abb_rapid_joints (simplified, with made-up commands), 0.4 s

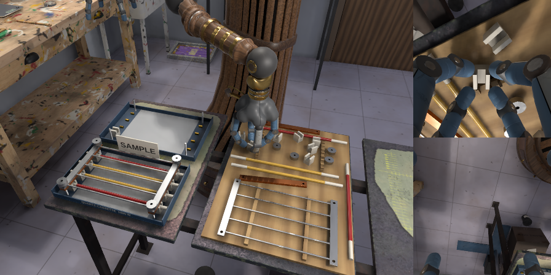R joints 84 65 -101 133 64 -100 -41, 462 -354 237, 0 0 -100, 0 100 0, 195, tips 0 -110 179, 109 0 179, 0 109 179, -109 0 179. L joints -28 53 111 109 -48 -85 -36, 445 517 42, 0 0 -100, -60 -80 0, 33, tips 0 26 179, 27 0 179, 0 -27 179, -26 -1 179. Torso joints 491. Camera 1049 1027 730, -48 -59 -65, -77 63 -1
T_ROB_R: MoveAbsJ [84.3,64.6,-100.9,132.9,64.1,-99.6,-41.2], v10, fine, tool0;
T_ROB_R: g_MoveTo 195.4;
T_ROB_R: Set_thumb [0.0,-109.6,178.9];
T_ROB_R: Set_index [109.4,0.0,179.0];
T_ROB_R: Set_middle [0.0,109.4,179.0];
T_ROB_R: Set_ring [-109.4,0.0,179.0];
T_ROB_L: MoveAbsJ [-28.4,53.1,111.4,108.6,-48.0,-84.9,-36.2], v10, fine, tool0;
T_ROB_L: g_MoveTo 33.4;
T_ROB_L: Set_thumb [0.0,26.0,179.0];
T_ROB_L: Set_index [27.0,0.0,179.0];
T_ROB_L: Set_middle [0.0,-27.1,178.5];
T_ROB_L: Set_ring [-26.4,-0.6,178.8];
Set_torso [490.9];

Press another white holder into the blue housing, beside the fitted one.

T_ROB_R: MoveAbsJ [84.3,64.6,-100.8,132.8,64.1,-99.6,-41.2], v10, fine, tool0;
T_ROB_L: MoveAbsJ [-28.2,53.0,111.5,108.3,-47.8,-84.8,-36.2], v10, fine, tool0;
T_ROB_L: g_MoveTo 12.3;
T_ROB_L: Set_thumb [0.0,12.4,172.7];
T_ROB_L: Set_index [7.4,-0.1,169.1];
T_ROB_L: Set_middle [0.0,-9.0,169.6];
T_ROB_L: Set_ring [-7.1,0.0,169.7];
